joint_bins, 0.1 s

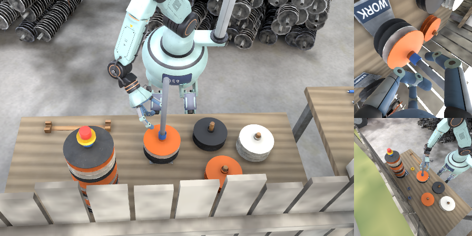R joints 43 22 129 -97 -60 26, 393 -125 180, 59 53 -61, 46 40 79, 53, tips 0 28 102, 33 18 147, -33 19 147. Torso joints 193. Base. Camera 1224 -177 1335, -59 10 -80, 7 99 7

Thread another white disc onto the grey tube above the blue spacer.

126 123 137 129 129 123 95 128 128 128 128 128 128 128 128 128 128 128 128 128
